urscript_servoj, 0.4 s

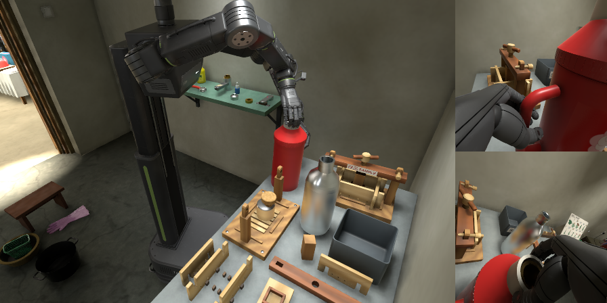R joints 113 -4 -132 86 97 -81 145, 522 -32 305, 0 0 -100, 43 -90 0, 51, tips 13 10 104, 18 73 105, 3 74 105, -11 69 102, -22 68 94. L joints 75 29 -127 69 31 22 109, 544 51 142, -29 -69 -67, -92 39 0, 11, tips 12 -27 104, 18 -52 105, 3 -51 105, -11 -52 102, -23 -53 92. Torso joints 868. Base. Camera 553 -933 769, -25 79 -56, 96 27 -5
servoj([1.9740, -0.0690, -2.3101, 1.5067, 1.6920, -1.4105, 2.5351]) # right
rq_move(94) # right
set_thumb([0.013, 0.010, 0.104]) # right
set_index([0.018, 0.073, 0.105]) # right
set_middle([0.003, 0.074, 0.105]) # right
set_ring([-0.011, 0.069, 0.102]) # right
set_little([-0.022, 0.068, 0.094]) # right
servoj([1.3152, 0.4984, -2.2176, 1.2063, 0.5368, 0.3923, 1.8951]) # left
rq_move(219) # left
set_thumb([0.012, -0.027, 0.104]) # left
set_index([0.018, -0.052, 0.105]) # left
set_middle([0.003, -0.051, 0.105]) # left
set_ring([-0.011, -0.052, 0.102]) # left
set_little([-0.023, -0.053, 0.092]) # left
set_torso([0.868])
set_base([0.000, 0.000, 0.0000])

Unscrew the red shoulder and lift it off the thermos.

servoj([2.0183, 0.1152, -2.3073, 1.8116, 1.2522, -1.1316, 2.1873]) # right
rq_move(141) # right
set_thumb([0.014, 0.032, 0.100]) # right
set_index([0.018, 0.062, 0.105]) # right
set_middle([0.004, 0.065, 0.104]) # right
set_ring([-0.011, 0.067, 0.102]) # right
set_little([-0.023, 0.069, 0.092]) # right
servoj([1.3154, 0.4941, -2.2199, 1.2002, 0.5369, 0.3950, 1.8988]) # left
rq_move(221) # left
set_index([0.018, -0.051, 0.106]) # left
set_base([0.000, 0.000, 0.0002])
